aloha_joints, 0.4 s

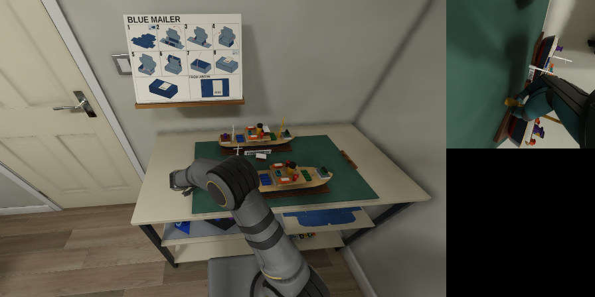R joints -34 42 7 96 117 -83 -106, 440 104 33, -28 -77 -57, 94 -34 0, 3, tips 13 26 104, 14 47 105, 5 37 55. Torso joints 468. Base. Head -5 44. Camera 22 153 645, 72 -6 -69, -8 -100 0
[-0.602, 0.737, 0.119, 1.682, 2.044, -1.454, -1.847, 0.04, 0.013, 0.026, 0.104, 0.014, 0.047, 0.105, 0.005, 0.037, 0.055, 0.468, 0.000, 0.000, 0.000, -0.082, 0.760]

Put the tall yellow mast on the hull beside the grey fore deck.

[-0.569, 0.391, 0.125, 1.932, 1.940, -1.382, -1.911, 0.00, 0.014, 0.037, 0.101, 0.015, 0.038, 0.101, 0.005, 0.038, 0.053, 0.468, 0.000, 0.000, 0.000, -0.083, 0.760]
